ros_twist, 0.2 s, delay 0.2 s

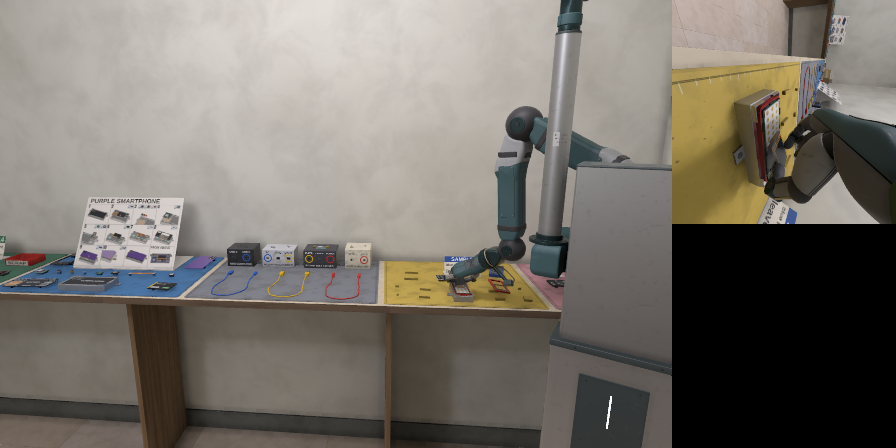R 157 472 889, 61 43 -67, -59 81 -3, 16, tips 17 25 107, 17 68 108, 6 44 67. Base. Camera -1214 -29 1405, 79 58 -22, 59 -81 -1

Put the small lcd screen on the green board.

twist: {linear: {x: 0.002, y: 0.000, z: -0.005}, angular: {x: 0.00, y: 0.00, z: 0.00}}
gripper: {position: 0.014}
thumb: {thumb_x: 0.000, thumb_y: 0.000, thumb_z: 0.000}
index: {index_x: 0.000, index_y: 0.000, index_z: 0.000}
middle: {middle_x: 0.000, middle_y: 0.000, middle_z: 0.000}
cmd_vel: {linear: {x: 0.000, y: 0.000}, angular: {z: 0.00}}
